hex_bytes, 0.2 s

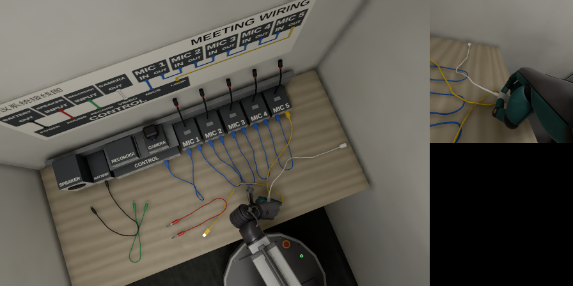R 219 1305 2, 8 94 34, 98 -1 -19, 0, tips 18 34 104, 19 60 103, 7 32 74, -8 28 69, -16 29 61. Base. Camera 1404, 0 98 18, 100 0 0

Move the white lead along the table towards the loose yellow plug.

6876337737CB7FF8A3FFE800800800800800800800800800800800800800800800800800800
